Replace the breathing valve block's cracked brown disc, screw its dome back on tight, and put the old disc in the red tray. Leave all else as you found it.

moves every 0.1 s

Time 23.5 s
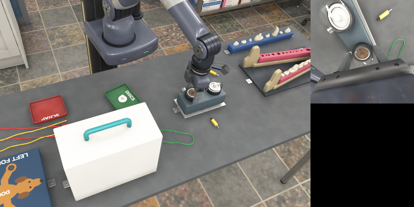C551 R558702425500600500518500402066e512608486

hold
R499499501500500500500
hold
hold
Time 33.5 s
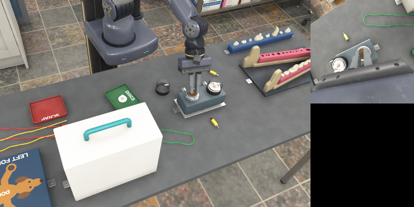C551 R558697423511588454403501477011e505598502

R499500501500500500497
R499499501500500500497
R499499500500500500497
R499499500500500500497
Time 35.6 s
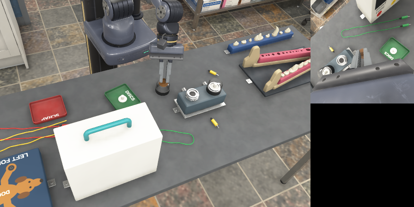C551 R525682421501588453400501501011e489592514

R441507494500515501500
R443506493499514501500
R443506493499514501500
R442506494499515500500
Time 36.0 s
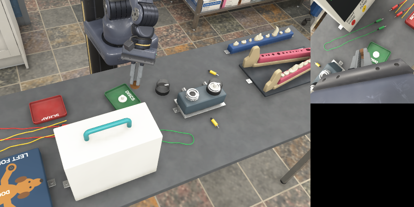C551 R500686419490588453402500522011e485591515

R443506494500515500500
R443507494500515501500
R444506493500515501500
R443506493499515501500
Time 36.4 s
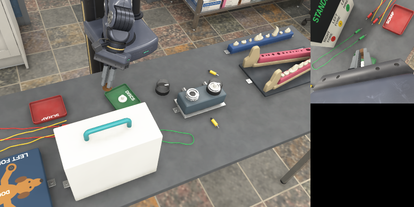C551 R475688417480588457410500543011e481592513

R443506493499515501500
R444506494500514501500
R444508494500513500500
R444509493499513501500
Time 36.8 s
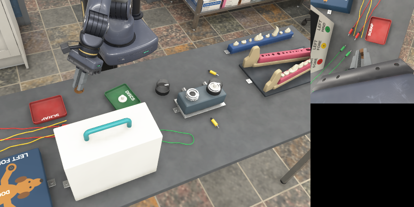C551 R451691415471588462421501561011e477593507

R446513493500513501500
R449518494500512501500
R456526495500509501500
R467530496500506500500
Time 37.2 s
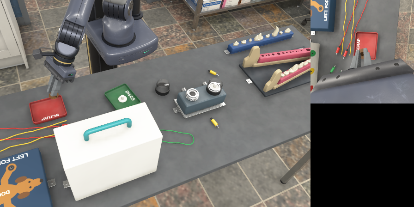C551 R429699414464587467433500574011e469597497

R482526497499504500500
R494518499
R500509501
hold
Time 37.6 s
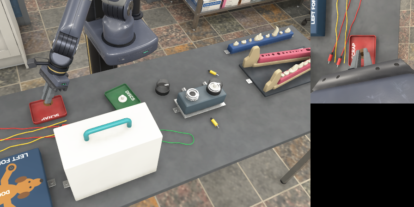C551 R424708413463587468435501576011e466600491

hold
R500499500
R500500499
R498503496
R496506494
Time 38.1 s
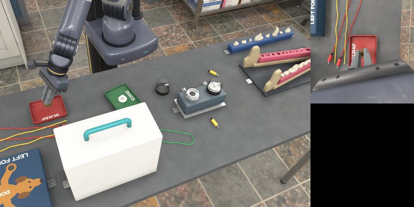C551 R423709412463587468435500576011e466601490

R496512493
R497517494
R498515496
R499510499
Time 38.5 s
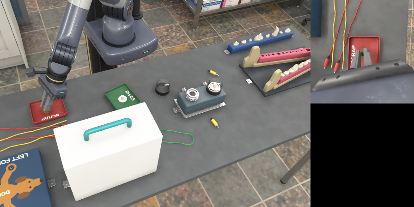C551 R422715410463587468435500576011e464604485

R500505501
R501502501
R501502501501500500500
hold
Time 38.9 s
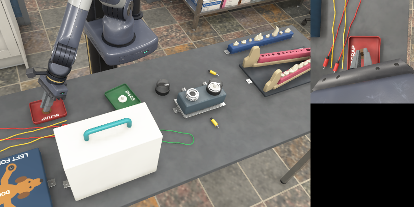C551 R422715410463587468435500576011e463604484

hold
R501502501500500500535
hold
R501501501
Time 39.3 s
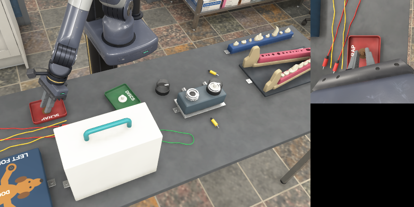C551 R422716410463587468435500576025e463605484

hold
hold
hold
hold
hold
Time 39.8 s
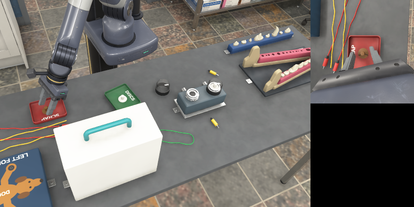C551 R422716410463587468435500576046e463604484

R500498501
R500494501
R501488501
R509479503500499500500
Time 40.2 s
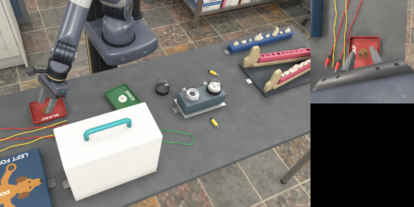C551 R422712410463587468435500576046e464603486

R520472506500497500500
R533475511500496500500
R544483514501494500500
R550489516501492499500
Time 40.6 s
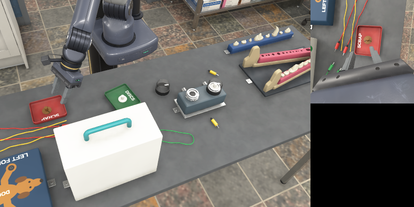C551 R438703414465587466429500571046e471597496

R550493516500492499500
R551495516500492500500
R551497516501491500500
R551498516501490499500
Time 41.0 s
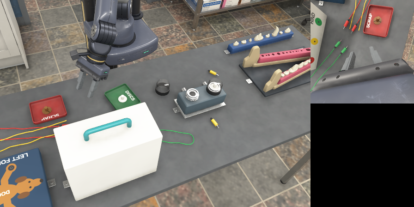C551 R461701420470587462421499561046e479594504

R551499516501490499500
R552500516501489499500
R550502515500488499500
R546507514500489499500
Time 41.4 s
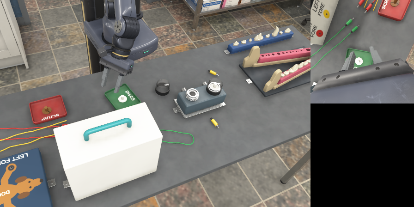C551 R483701426477588458412500547046e483592511

R539511512501490499500
R525514507501494499500
R511513503500497499500
R503508501
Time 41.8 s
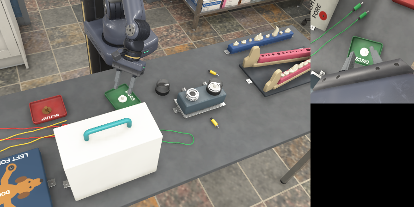C551 R492707428481588457409500540046e486593509

hold
hold
hold
R499503500500500500480
R499508499
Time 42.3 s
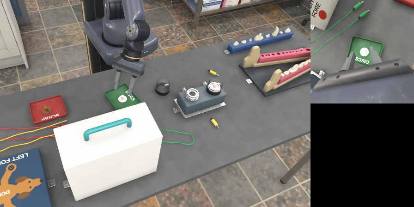C551 R492707428481588457408500540040e487593508

R498514498500501500500
R498518498
R499516499
R499511500
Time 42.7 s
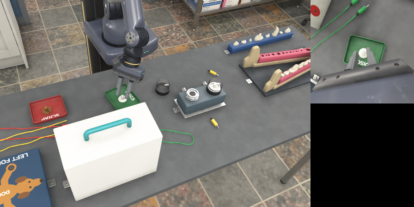C551 R491714428481588457409500541026e488595502

R499505500
hold
hold
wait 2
R500500500500500500483
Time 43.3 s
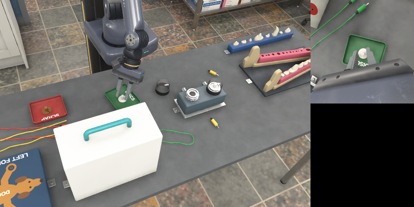C551 R491716428481588457409500541026e489596500

hold
hold
hold
R499499500500500500496
hold
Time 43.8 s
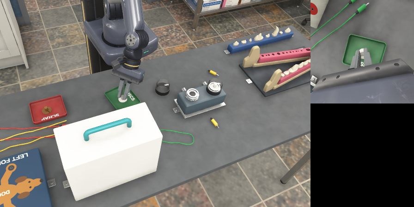C551 R491716428481588457409500541011e489596500

hold
hold
R500495501500500500492
R501488501
R508478500500497500500
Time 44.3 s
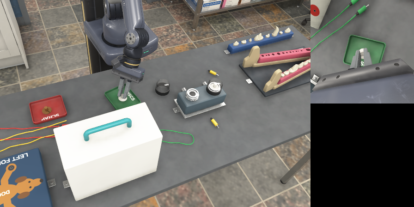C551 R491713428481588457409500541011e488595502

R517471499500494500500
R530471499500491500500
R541475499500487500500
R547479499500485500500
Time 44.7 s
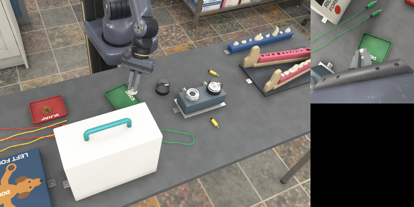C551 R504701427486588454404500528011e488593511

R549482499500484500500
R549485498501485499500
R550486498501485499500
R549487499500485500500
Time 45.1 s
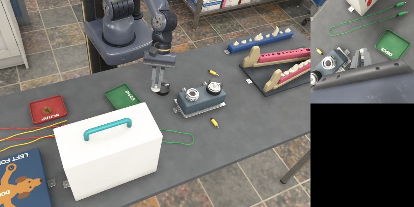C551 R525694425497588453400500506011e492593511

R551487499500486500500
R552489499500487499500
R551492499500487499500
R545499499500489500500
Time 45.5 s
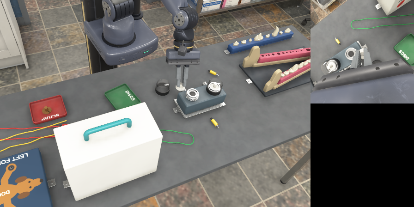C551 R548690424506588453401500486011e498595508

R536505499500492500500
R521510500500495499500
R506511500
R499507500
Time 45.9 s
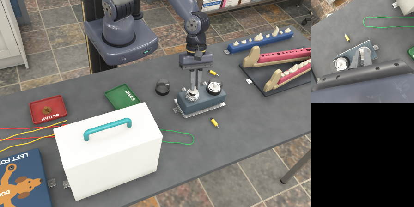C551 R558693423511588454403500478011e504597504

hold
hold
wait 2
R500501500
R500504500
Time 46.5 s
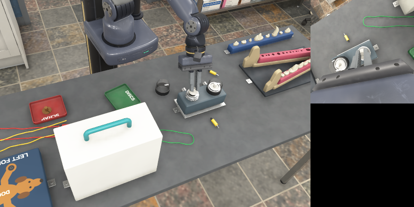C551 R558694423511588454403500478011e504598503

R499505500
R499505501
R499504501
R499504500
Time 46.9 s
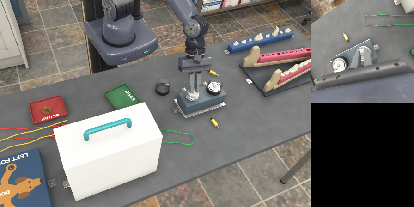C551 R558697423510588454403500478011e505598502

R499502500
hold
hold
R499500500500500500540
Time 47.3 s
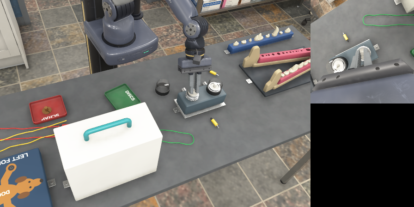C551 R558697423511588454403500478011e505598502

R499500500500500500540
R499500500500500500540
R499499501500500500540
R499499501500500500540
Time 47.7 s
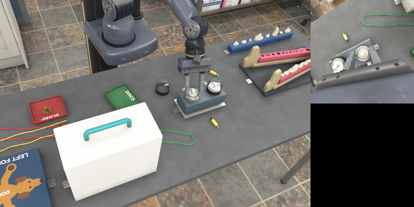C551 R558697423510588454403500478047e505598502

R500499500500500500534
hold
hold
hold
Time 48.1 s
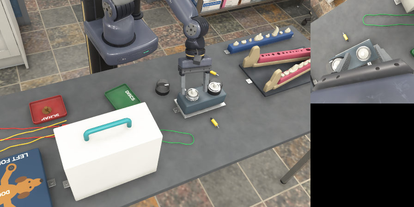C551 R558697423510588454403500478076e505598502

hold
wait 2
R499496500
R499492500
R495486504501499500500
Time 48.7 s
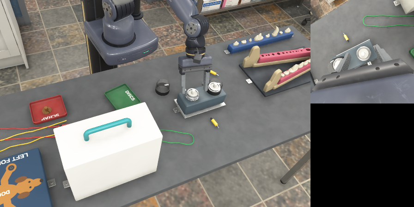C551 R558695423510588454403500478076e505598503

R487480509504499501500
R476484516509499503500
R466497524515498504500
R460510528520497506500
